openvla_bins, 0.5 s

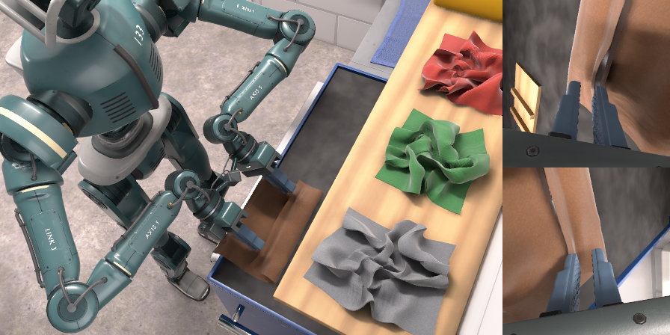R 9 165 1047, 71 62 33, 50 -11 -86, 14. L 82 45 1109, 72 61 33, -49 11 86, 14. Base. Camera 1417, -12 -50 -86

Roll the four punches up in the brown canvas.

121 119 119 149 95 144 32 120 119 119 148 96 144 33 128 128 128
